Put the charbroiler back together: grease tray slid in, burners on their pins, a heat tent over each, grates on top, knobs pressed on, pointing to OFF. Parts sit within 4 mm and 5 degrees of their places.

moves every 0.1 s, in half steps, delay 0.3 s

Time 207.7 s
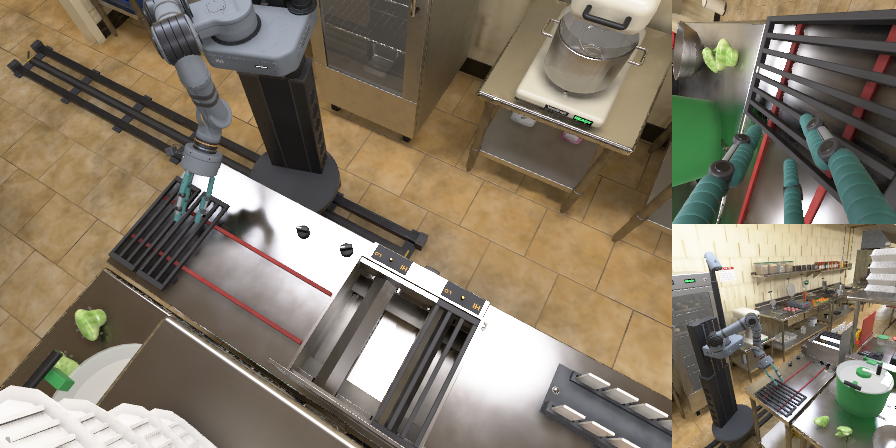C563 R368777399459564435444539573052e398671450

hold
hold
hold
hold
R493508486
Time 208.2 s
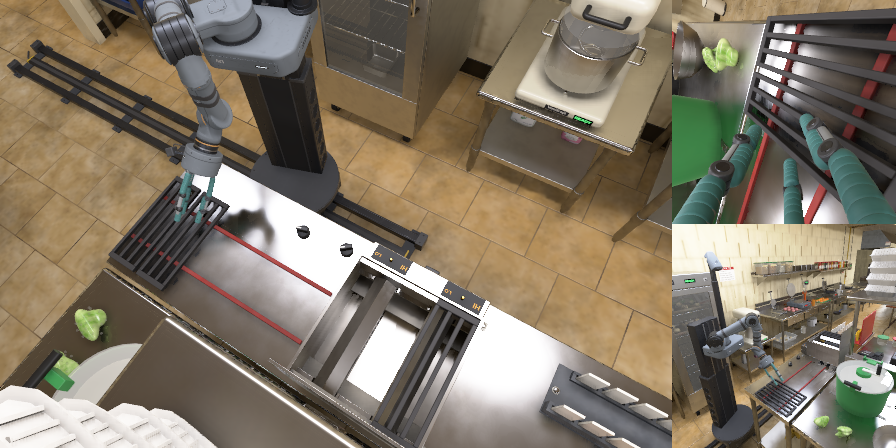C563 R368777399459564435444538574052e398671451

R484518473
R476524461
R474528457
R477532462
R484534473
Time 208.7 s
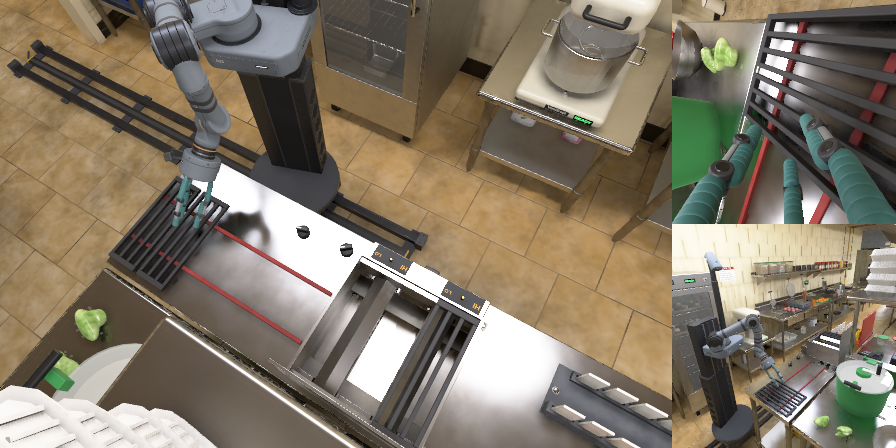C563 R366780396459564435444538574052e396673449

R492532485
R498526496
R502516501
R502506501
hold
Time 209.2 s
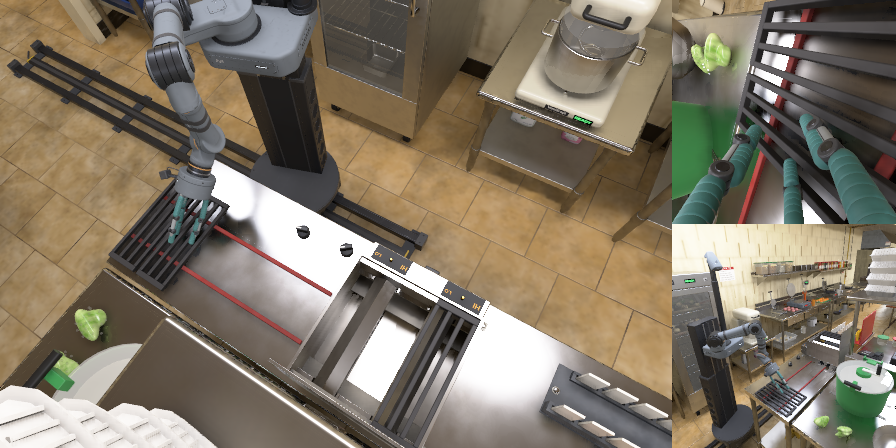C563 R361788388459564436444538574052e390682443

R500500500500500500486
hold
hold
hold
hold
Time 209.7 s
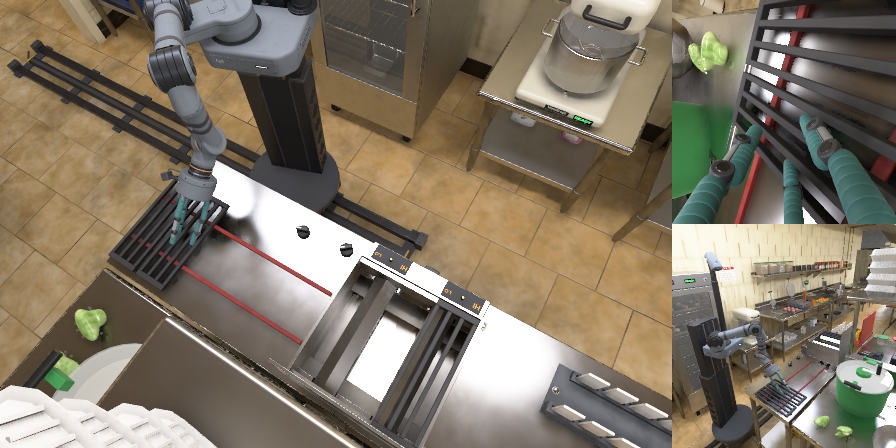C563 R361790388459564435444538574049e390684442

hold
hold
hold
hold
hold
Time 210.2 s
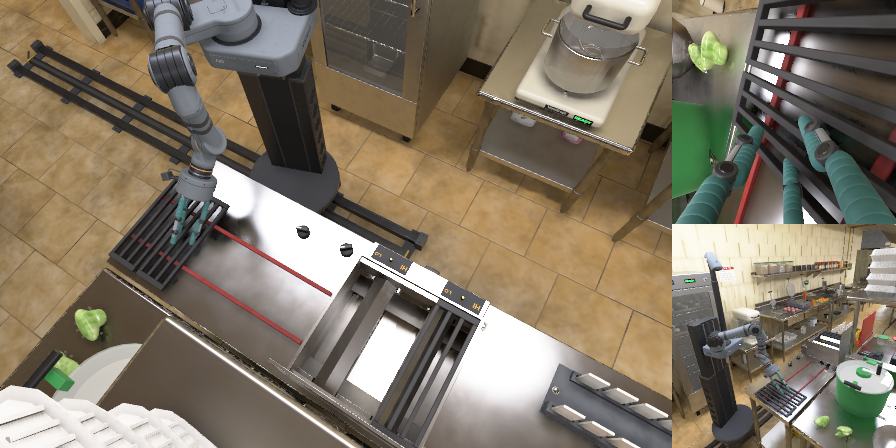C563 R361790388459564435444538574047e390684442

R500478500
R501456498
R516428487
R537412484
R564410471
R582416459
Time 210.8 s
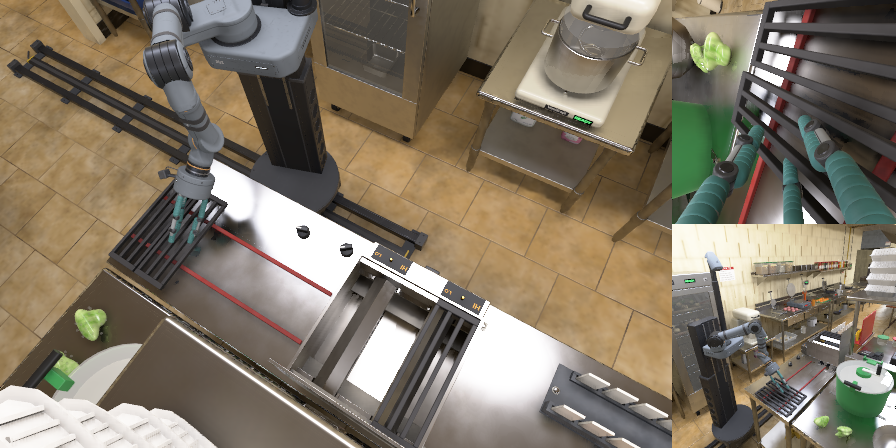C563 R361785388459566437444537574047e390680443

R591420451
R594424451
R595428453
R597434454
R598436452
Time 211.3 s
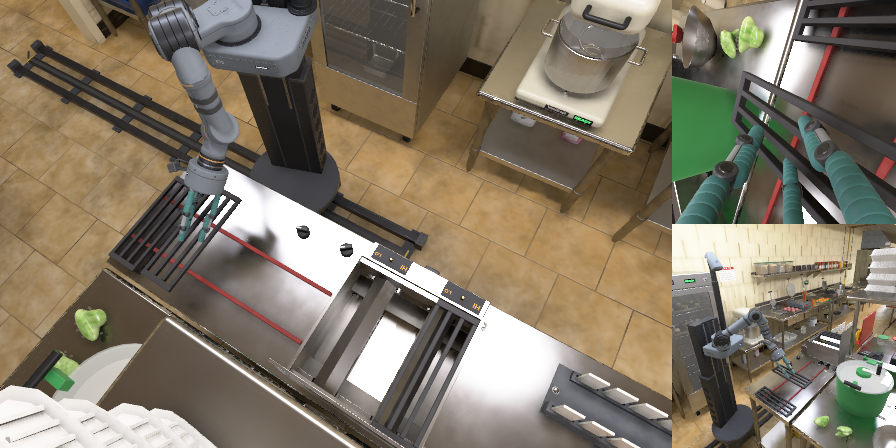C563 R380765378459566437445537575047e400663445

R598440452
R598442452
R600442454
R601446452
R601450452
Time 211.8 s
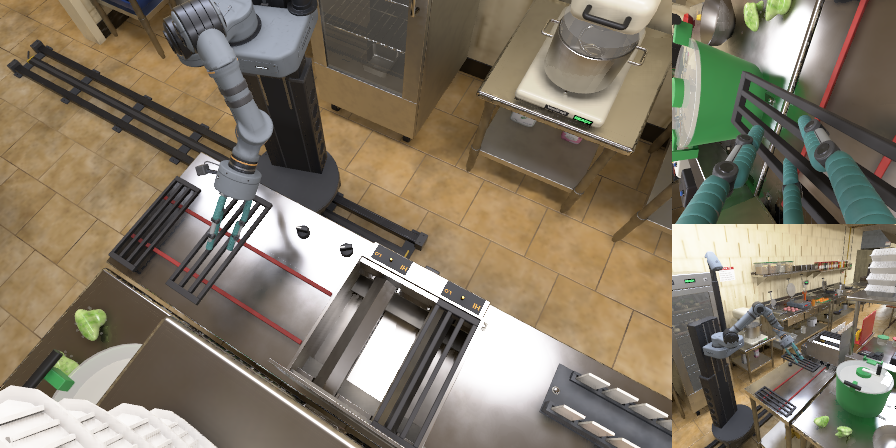C563 R406750364458566437445537575047e416655443

R602454451
R602458451
R594468454
R579482460
R556496471
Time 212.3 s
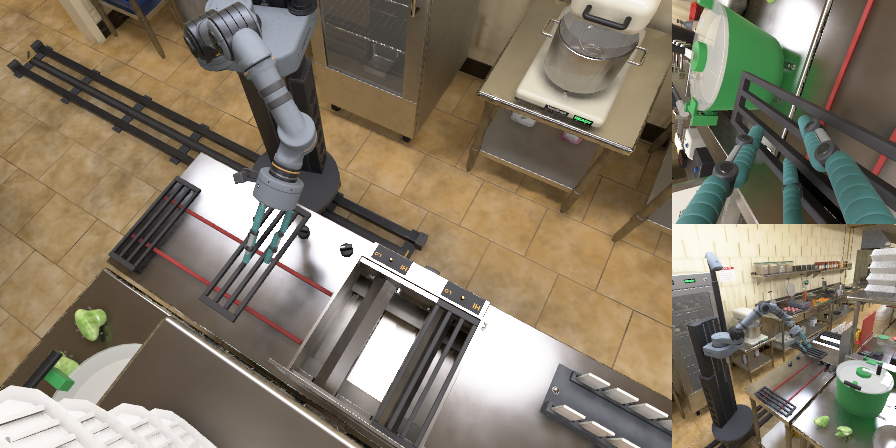C563 R433738350458566437445537575047e434658438

R534504482
R513500490
hold
hold
hold
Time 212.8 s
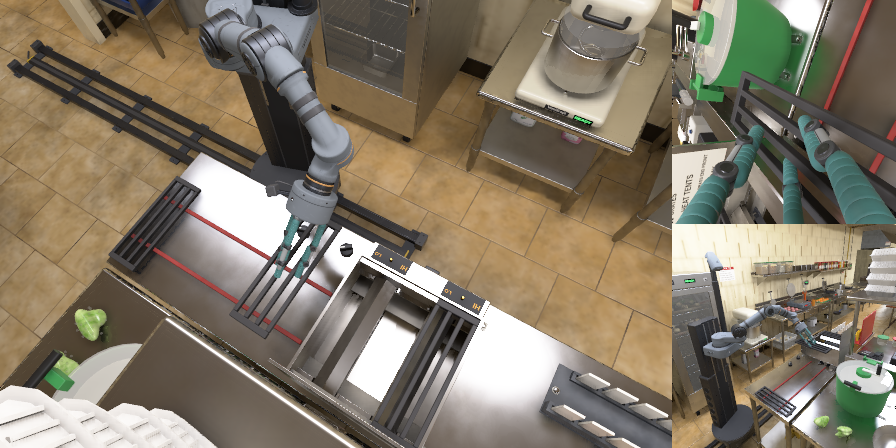C563 R450739341458565436445537574047e449668434

hold
R502492504
B501503500
B503511500
B507523500
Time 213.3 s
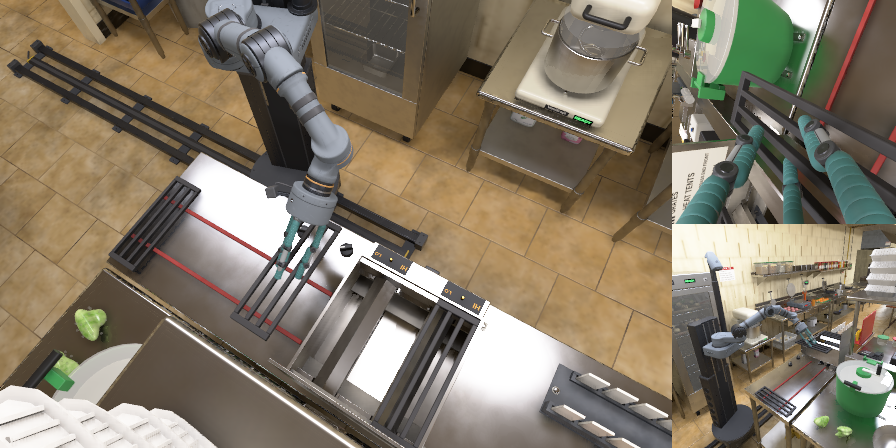C563 R449739341459565436444538574047e448669433

B511535500
B514545500
B516553501
B518558501
B519560500
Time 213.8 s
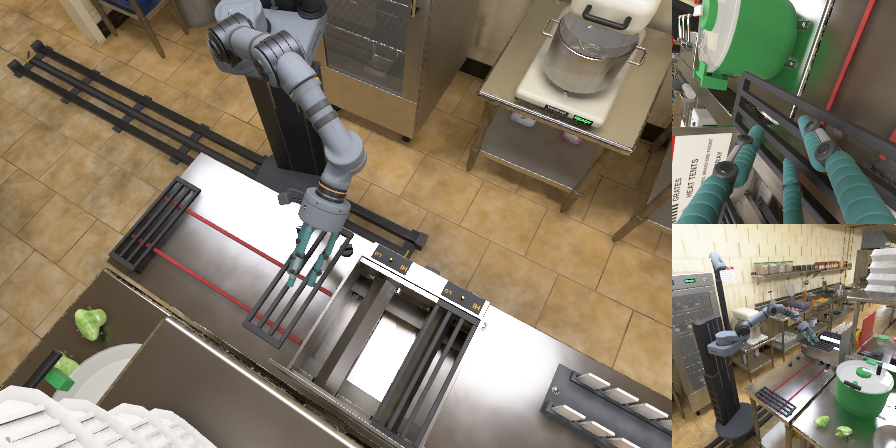C563 R459738335459565436444538574047e456668428

B519560500
B518557500
B516552500
R496488507497500500500 B514545500
B511536500
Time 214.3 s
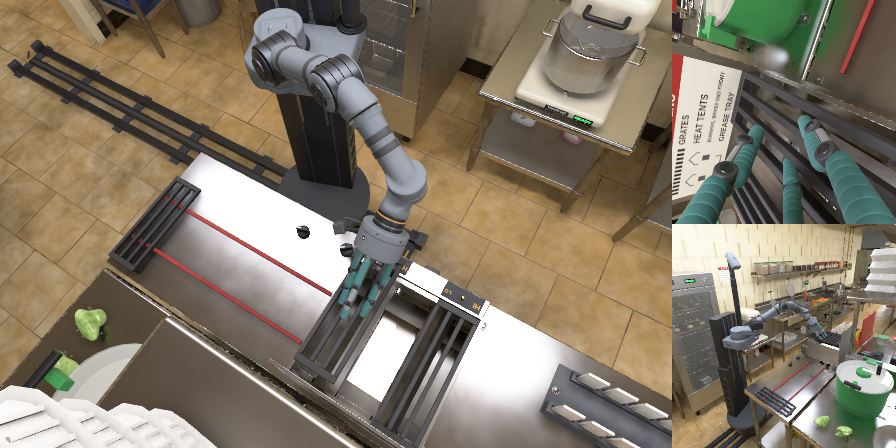C563 R489739316459565436444538574047e485669411

B508525500
B504513500
hold
hold
hold
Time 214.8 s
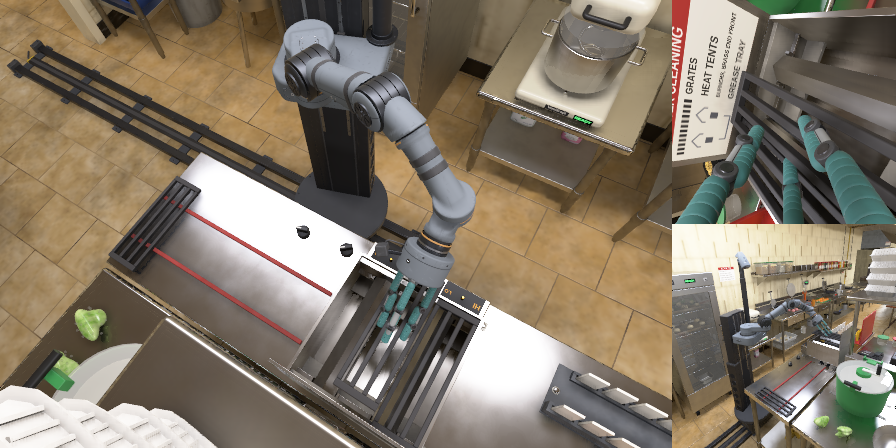C563 R507739305459564435444538574047e505669398

hold
hold
hold
hold
hold
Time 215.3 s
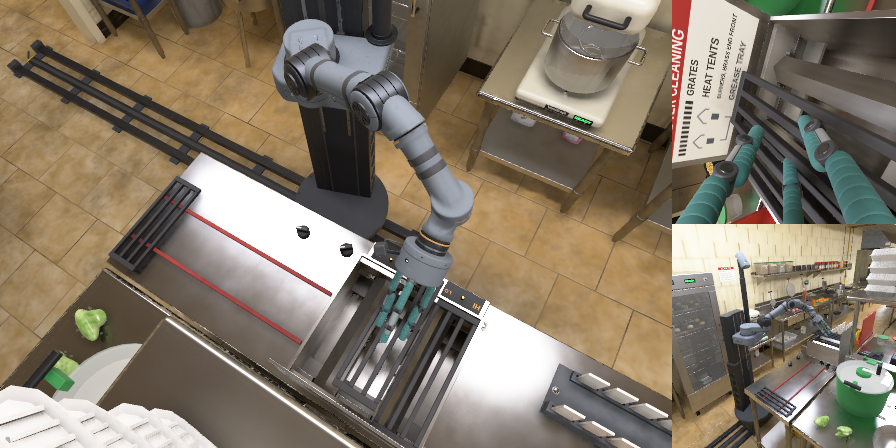C563 R506739305459564435444538573047e505668398

hold
hold
R494500495501500498500
R487510484503500497500
R481514476503500497500
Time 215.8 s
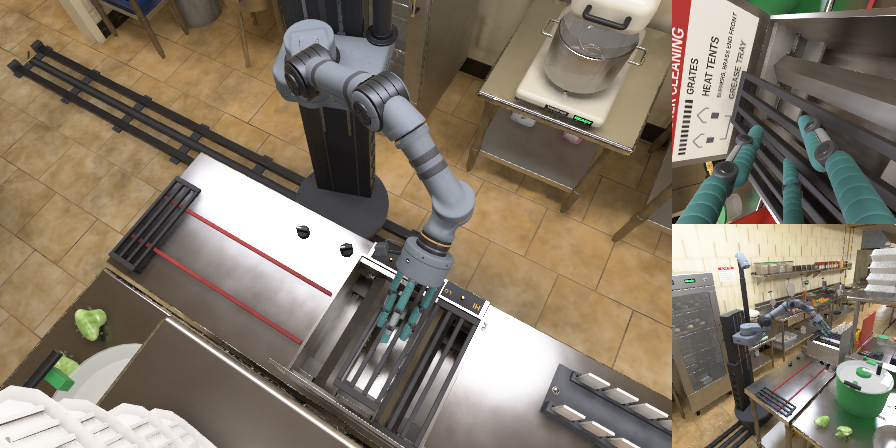C563 R506739305459564435444538573047e505669398

R484514479503498497500
R489510485
R494508495499500502500
R498506499
R499508502496500502500
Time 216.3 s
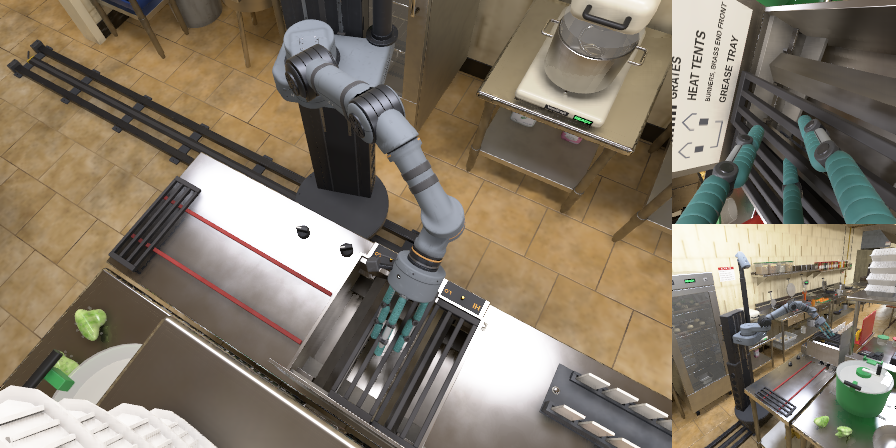C563 R503744300462568438445537575047e503672394

R502506501496500502500
R504502501496500502500
R504502501
R503502503
R502498504
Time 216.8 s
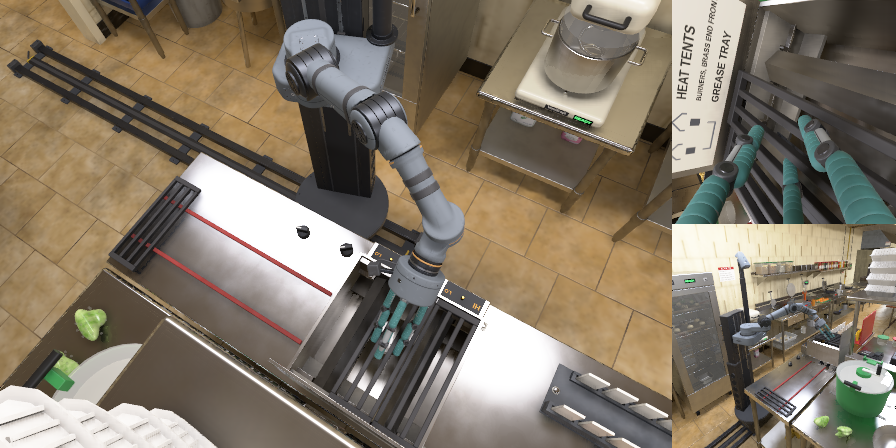C563 R503748299460566436444538574047e504676393

hold
hold
R500500503499498502510
R500500503499498502505
R500500503500500500500
hold
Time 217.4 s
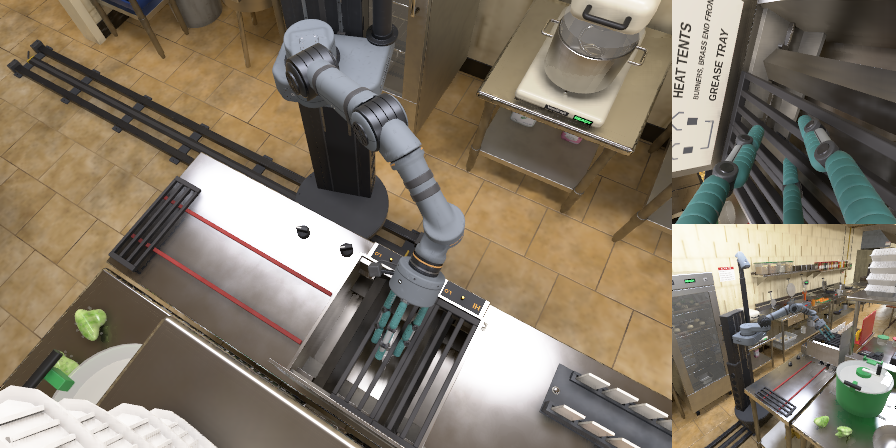C563 R503749299460566436444538574047e505678392

hold
hold
hold
hold
hold
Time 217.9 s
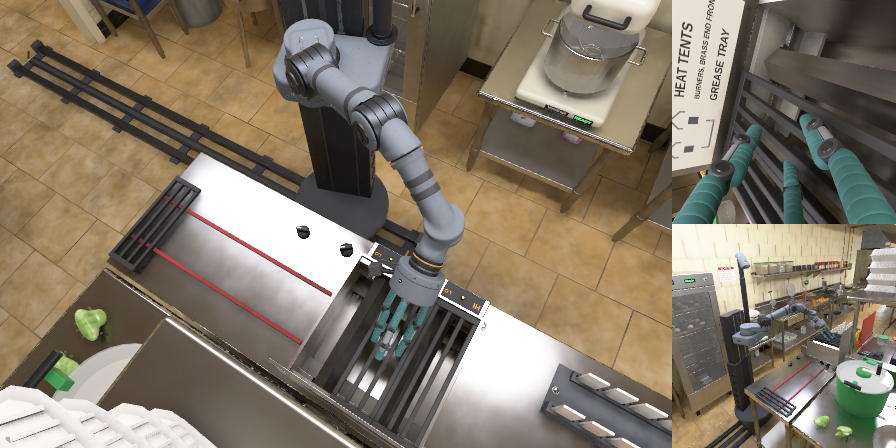C563 R503749299460565436444538574052e505678392

R502480501
R501458508
R484446528
R461448549
R433464564
R417484573
R407502578
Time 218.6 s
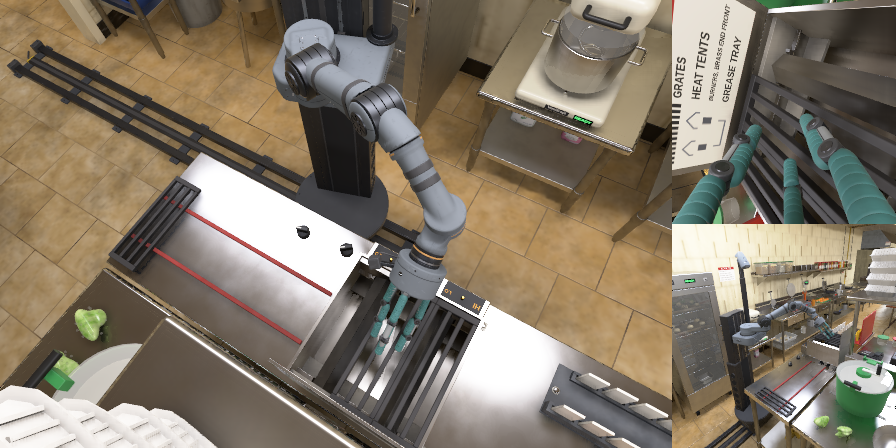C563 R503742302460565435444538573052e503671395

R406510580
R406516577503502500500
R406520577
R407524576
R405526574
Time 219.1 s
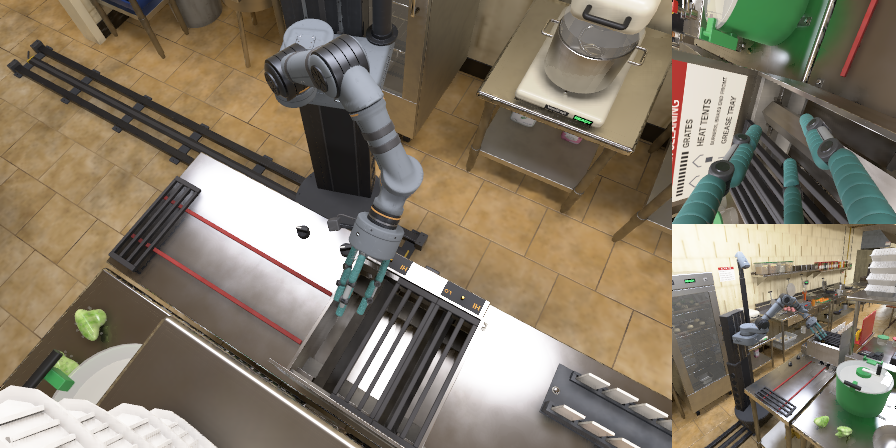C563 R481738322460565435444539573052e485653407

R405530574503502500500
R405532574
R408532571
R406534570
R408538568
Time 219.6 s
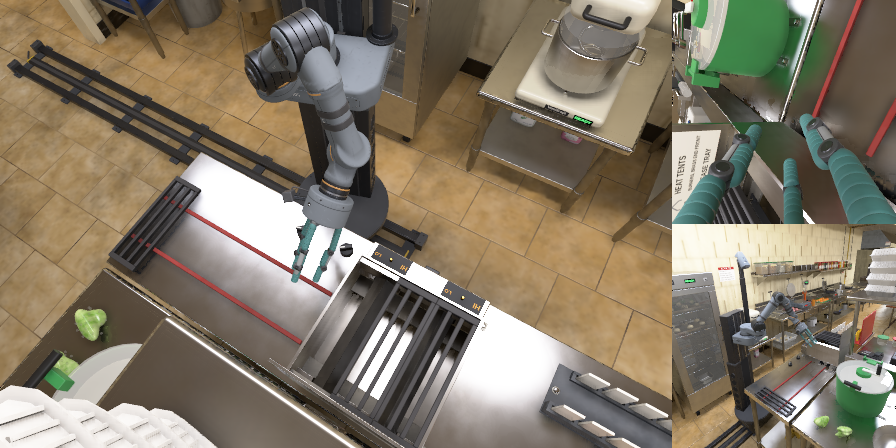C563 R456744343460565435444539573052e468646417

R406540567503500500500e441516520
R407544566
R409546564503502500500
R408552561
R413556552501500498500
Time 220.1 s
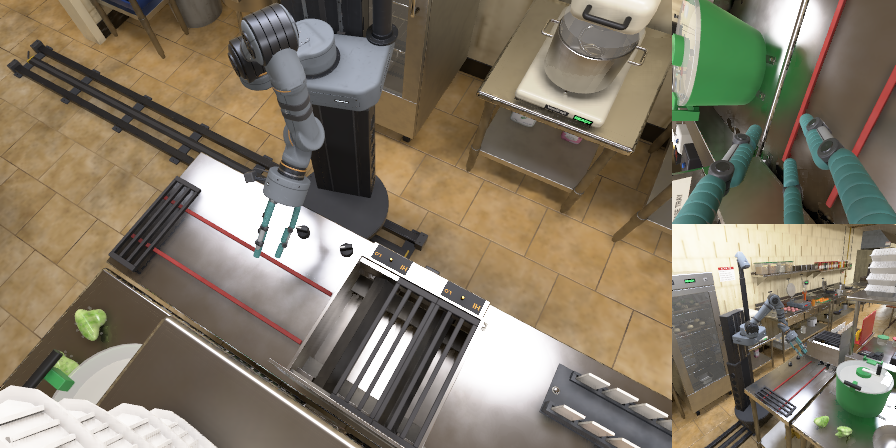C563 R431754362460566436444538574052e453649423

R423558542
R437558528
R461548509
R480536496
R491520495
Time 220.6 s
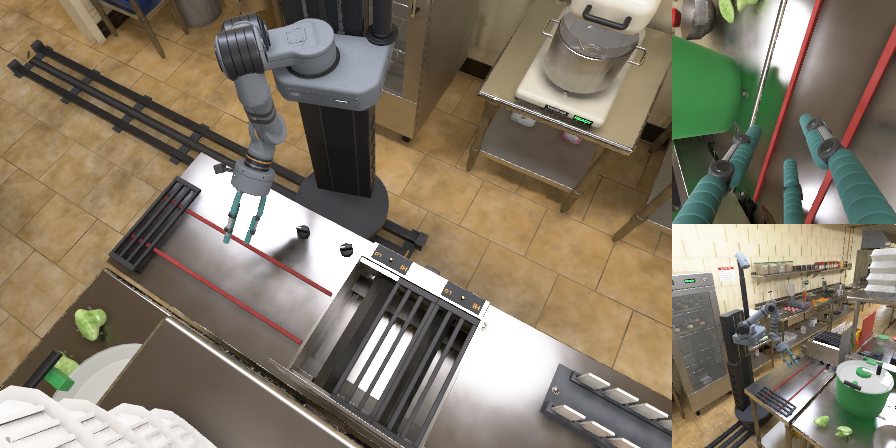C563 R407768378460566437445538574052e437661424

R497506500
hold
hold
Re494496535
Re494496535
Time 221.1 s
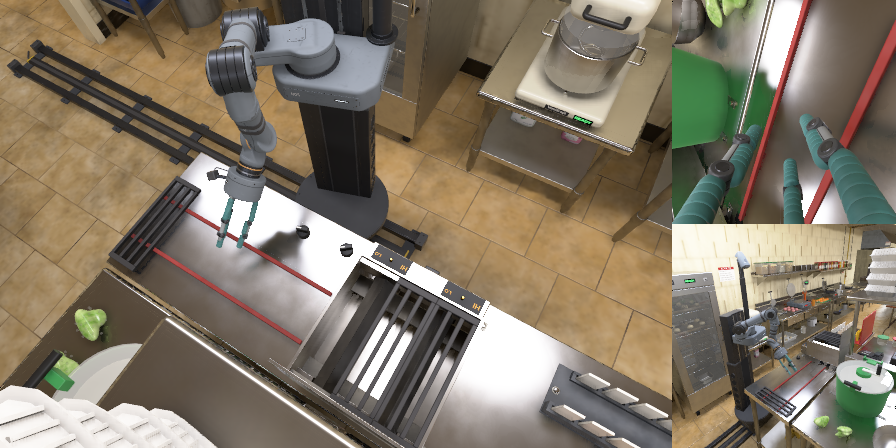C563 R401777379460566437445538574052e431669423

Re499496528
hold
B499497500
B497489500
B493477500
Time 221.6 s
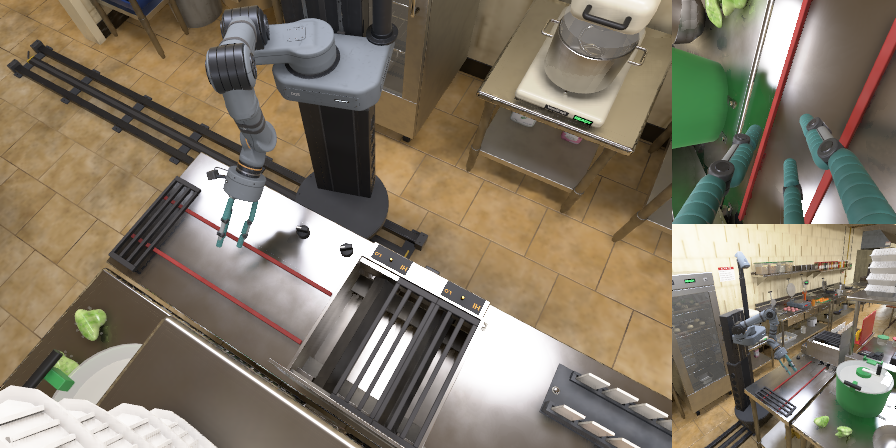C563 R401776379460566437445537574052e431669424

B489465500
B486455500
B484448500
B482443500
B481440500
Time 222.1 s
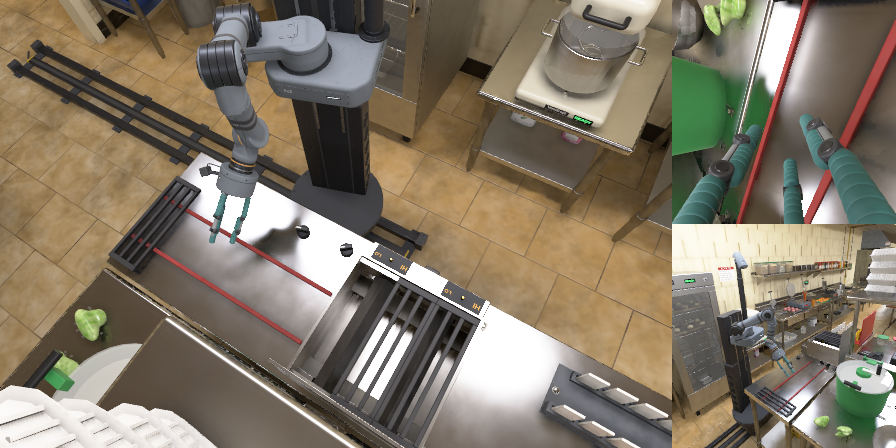C563 R395777382460567437445537575052e423669429

B482440501
B482442501
B483448500
B486456500
B489465500
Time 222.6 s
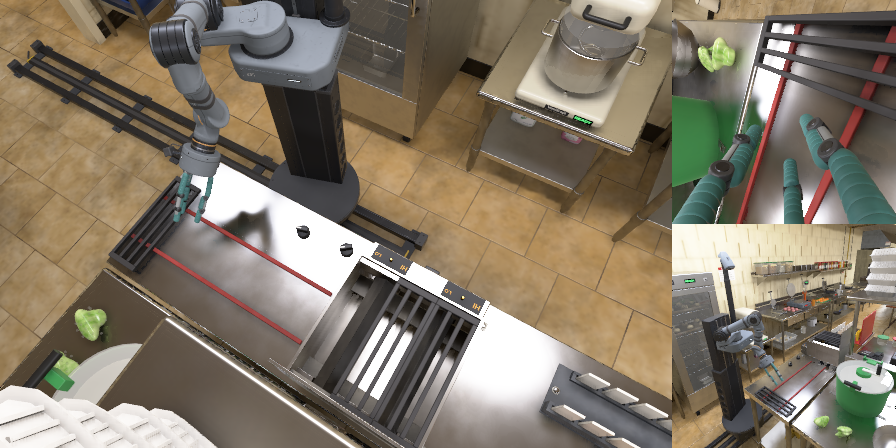C563 R365776401460566437445537574052e395669446

B492475500
B496486500
R504500498
Re497498521
hold
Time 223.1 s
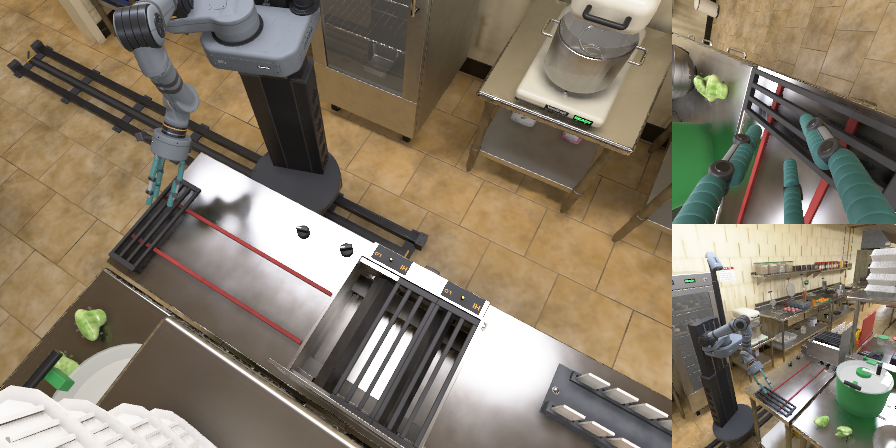C563 R345776414460566437445538574052e375669459

hold
Re496498515
Re496498515
Re496498515
Re501498511
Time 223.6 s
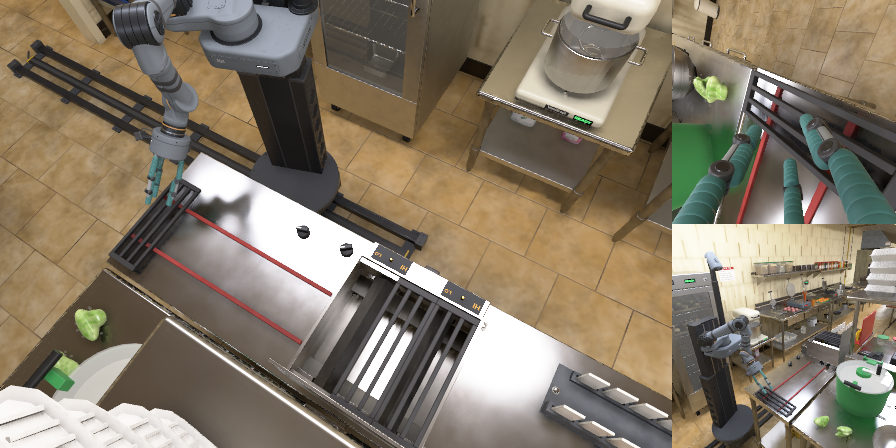C563 R345776414460566437445537574052e374669461

hold
hold
R492510488
R484520473
R476526461
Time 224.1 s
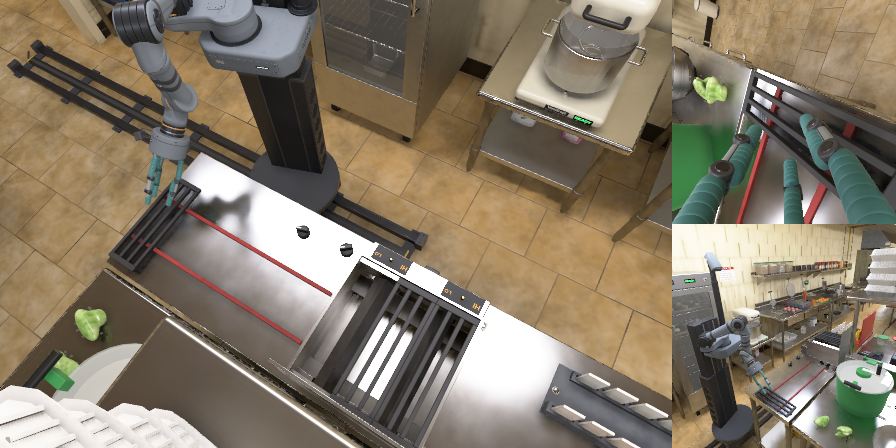C563 R344776414460566437445537574052e374669463

R474530457
R479534463
R484536473501502498500
R492532485
R498528496500500500500
